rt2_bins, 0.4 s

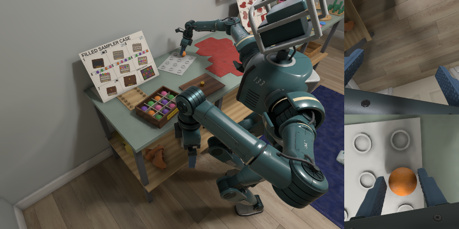R 319 -757 42, 25 -11 -96, -40 -92 0, 49. L 408 274 268, 0 0 -100, 0 100 0, 110. Base. Camera 473 682 842, -2 -70 -71, -100 7 -4

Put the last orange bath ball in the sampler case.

0 128 128 136 128 128 128 168 128 128 128 128 128 128 0 128 128 128
